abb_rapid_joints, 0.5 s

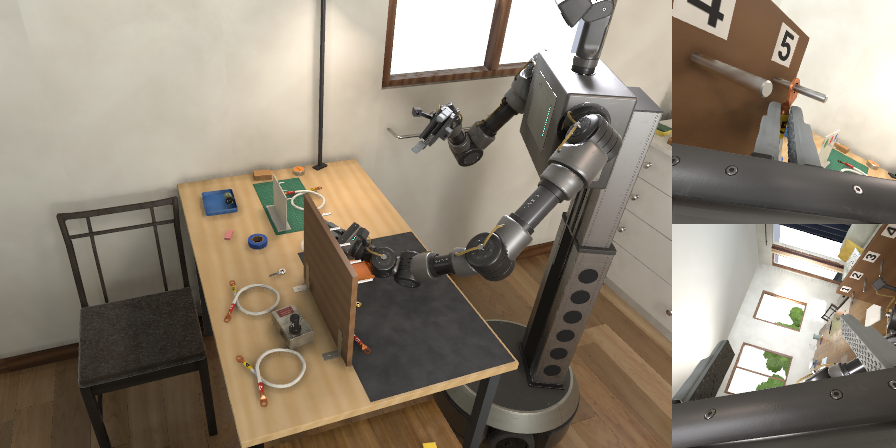R joints 28 8 -31 126 -41 -23 -65, 455 86 1246, 35 93 14, 48 -4 -88, 110. L joints 39 30 -68 59 38 19 -112, 738 254 1020, 88 -41 25, -45 -89 10, 9. Torso joints 856. Base. Camera 610 1553 1924, 5 -82 -57, -100 -9 3
T_ROB_R: MoveAbsJ [28.0,8.4,-30.8,126.3,-40.7,-22.9,-65.4], vmax, fine, tool0;
T_ROB_R: g_MoveTo 110.0;
T_ROB_L: MoveAbsJ [39.0,30.2,-68.3,59.3,37.9,19.1,-111.7], vmax, fine, tool0;
T_ROB_L: g_MoveTo 9.4;
Set_torso [855.6];
Set_base [0.0,0.0,0.0];

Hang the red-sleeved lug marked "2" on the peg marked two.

T_ROB_L: MoveAbsJ [39.0,30.2,-68.3,59.1,37.9,19.2,-111.7], vmax, fine, tool0;
T_ROB_L: g_MoveTo 21.4;
Set_base [-0.1,0.0,0.0];
